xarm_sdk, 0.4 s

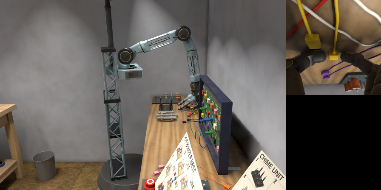R 643 -21 8, 3 43 -90, -97 22 7, 30, tips 0 -27 158, 30 124 158, 0 26 160, -30 124 158. Base. Camera -142 -1966 753, 16 95 -28, 98 -18 -5
arm.set_servo_cartesian([642.8, -21.4, 8.0, 175.3, 25.0, -104.8])
arm.set_gripper_position(165)
arm.move_thumb(0.0, -27.4, 158.1)
arm.move_index(30.3, 123.5, 158.0)
arm.move_middle(0.0, 25.5, 160.3)
arm.move_ring(-30.3, 123.6, 158.0)
base.move(0.0, 0.0, 0.0)

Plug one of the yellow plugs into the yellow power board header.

arm.set_servo_cartesian([642.4, -21.5, 7.5, 175.6, 25.2, -104.8])
arm.set_gripper_position(107)
arm.move_thumb(0.0, -22.8, 158.1)
arm.move_index(30.3, 125.5, 156.1)
arm.move_middle(0.0, 20.4, 160.3)
arm.move_ring(-30.3, 124.6, 157.0)
